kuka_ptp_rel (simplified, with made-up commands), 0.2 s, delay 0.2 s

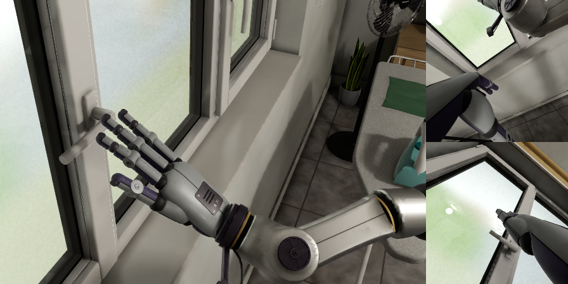R joints -31 44 68 -139 51 119, 732 15 1332, 93 -13 -34, 34 -5 94, 34, tips 62 114 82, 33 158 106, 5 170 111, -22 162 105. L joints -36 -7 106 -40 64 43, 395 212 1186, 0 0 -100, -100 0 0, 106, tips 17 12 136, 28 -115 137, 6 -116 138, -18 -116 134. Camera 510 476 1806, 16 -79 -60, -97 -23 4

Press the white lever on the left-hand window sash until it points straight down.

R: PTP_REL {A1 0.89, A2 1.70, A3 -2.55, A4 -0.21, A5 -0.89, A6 -0.64}
R: GRIP(33.6)
